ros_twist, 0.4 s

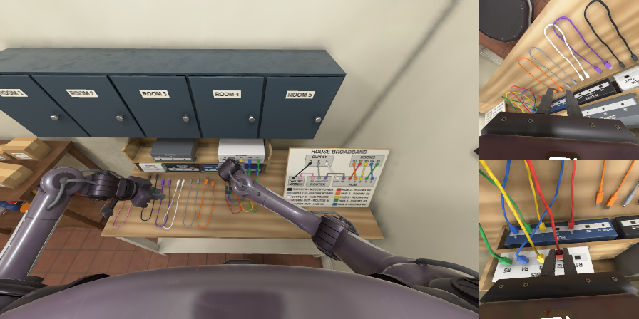R 576 35 144, 64 -1 -77, 1 100 0, 14. L 410 317 184, 32 -33 -89, 71 70 0, 25. Base. Head 0 52. Camera 129 2 769, 61 0 -79, 0 -100 0

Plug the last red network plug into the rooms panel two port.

right_twist: {linear: {x: 0.038, y: -0.002, z: 0.001}, angular: {x: 0.00, y: 0.00, z: 0.00}}
right_gripper: {position: 0.000}
left_twist: {linear: {x: -0.001, y: 0.000, z: 0.000}, angular: {x: 0.00, y: 0.00, z: 0.00}}
left_gripper: {position: 0.025}
cmd_vel: {linear: {x: 0.000, y: 0.000}, angular: {z: 0.000}}
head: {pan: 0.00, tilt: 0.00}
